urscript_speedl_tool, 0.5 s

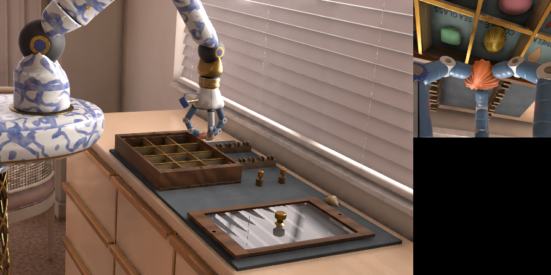R 34 531 1856, 1 100 1, -20 -1 98, 31, tips 0 -24 132, 20 11 132, -20 11 132. Base. Camera 614, 2 27 96, 100 -7 0

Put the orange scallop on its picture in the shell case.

speedl(in_tool([0.257, -0.034, 0.002, -0.01, 0.01, -1.19]), a=5)
rq_move(226)
set_thumb([0.000, 0.000, 0.000])
set_index([0.000, 0.000, 0.000])
set_middle([0.000, 0.000, 0.000])
set_base([0.000, 0.000, 0.000])
